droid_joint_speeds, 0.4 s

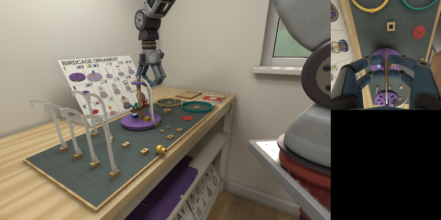R joints 51 32 94 0 53 167, 663 -455 950, -1 0 -100, -80 61 0, 9, tips 18 -13 131, 18 12 130, -18 12 130, -18 -12 130. Torso joints 378. Base. Camera 641 311 1105, -4 -94 -33, -100 5 -2

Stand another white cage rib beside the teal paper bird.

[0.01, 0.00, -0.01, 0.00, 0.01, -0.01, 0.88, 0.000, 0.000, 0.000, 0.000, 0.000, 0.000, 0.000, 0.000, 0.000, 0.000, 0.000, 0.000, 0.000, 0.000, 0.000, 0.000]
